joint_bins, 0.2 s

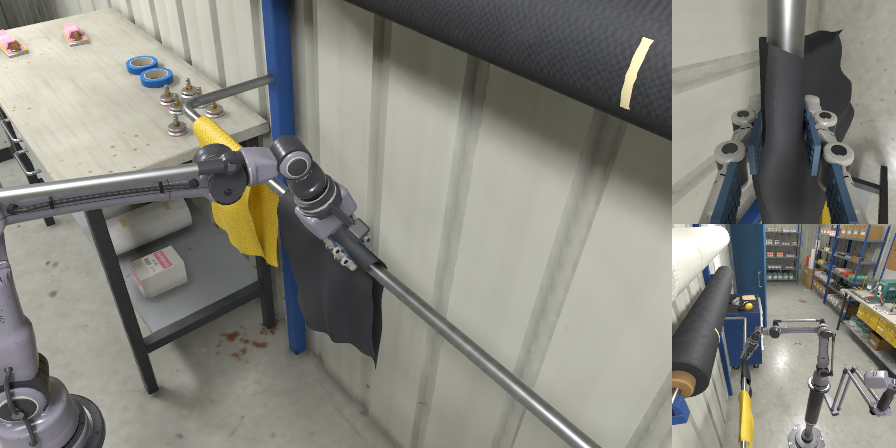R joints 14 9 96 1 64 -103, 522 -129 1106, 43 -10 -90, -90 0 -43, 26. Camera 57 -682 1753, 47 62 -63, 79 -61 0

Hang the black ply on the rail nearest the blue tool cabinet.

128 126 125 128 128 128 0
